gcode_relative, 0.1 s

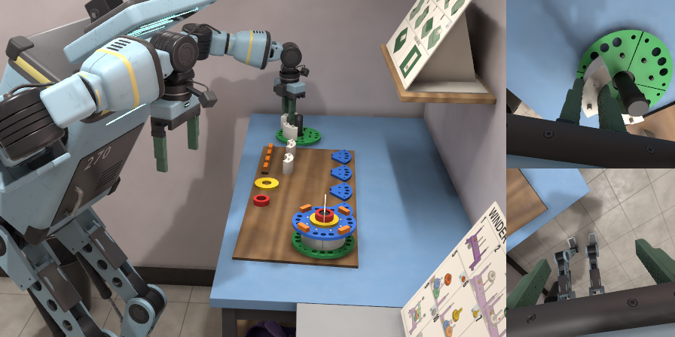R 410 -175 313, 0 0 -100, 0 -100 0, 110. L 283 750 67, 0 0 -100, 87 -48 0, 20. Base. Camera 1046 -1215 841, -38 83 -42, 91 41 0

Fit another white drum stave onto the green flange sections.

T2 G91 G1 X3.9 Y-1.3 Z-1.4 A0.0 B0.0 C0.0 S11.7
